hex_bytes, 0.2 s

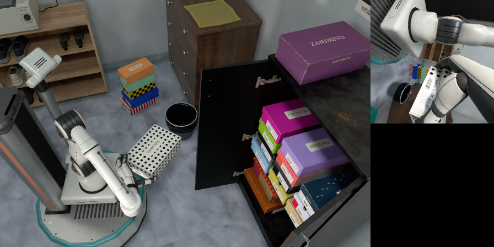R -228 1283 758, 44 50 75, -86 1 51, 136, tips 22 -26 169, 30 159 170, 6 158 172, -18 165 163, -40 150 144. Base. Camera 1870, 0 77 64, 100 0 0

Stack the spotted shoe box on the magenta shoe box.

8007FF7F1800800800000800800800800800800800800800800800800800800800800800800
